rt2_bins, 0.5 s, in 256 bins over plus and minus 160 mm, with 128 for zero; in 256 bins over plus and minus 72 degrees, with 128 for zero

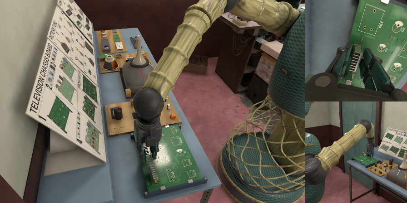R 851 240 48, 1 0 -100, -100 -10 -1, 30. Camera 913 668 658, -13 -75 -65, -99 16 2

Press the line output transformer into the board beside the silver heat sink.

0 132 117 171 128 129 137 130
